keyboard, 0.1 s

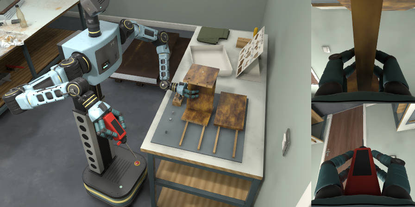R -168 767 728, 62 67 -40, 54 0 84, 35, tips 18 -27 129, 19 24 130, -19 25 130, -19 -25 130. L 238 1094 1367, 93 -1 -37, 37 0 93, 9, tips 19 12 130, 19 -12 130, -19 -12 130, -19 12 131. Base. Camera 1277, -2 65 76, 100 3 0

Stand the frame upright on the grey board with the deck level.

R> x15 L> w2 x9 B 0 -1 -0.2
